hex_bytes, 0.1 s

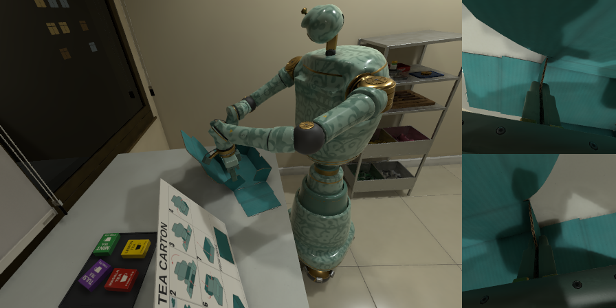R -112 571 902, -40 91 -12, -28 0 96, 2. L -58 554 682, 9 100 3, -27 0 96, 2. Base. Camera 631, -7 54 84, 99 13 0

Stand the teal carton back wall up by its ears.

800800800800800800F73800800800800800800F90800800800
